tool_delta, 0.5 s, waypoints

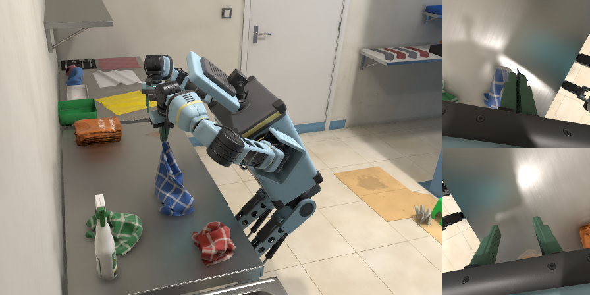R -271 776 1838, 1 97 -25, -100 0 -7, 50. L -194 750 1511, -13 97 22, 87 0 50, 3. Base. Camera 1887, 2 46 89, 100 -3 0

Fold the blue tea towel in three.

R500500500 L541505428496526508502 B500500500
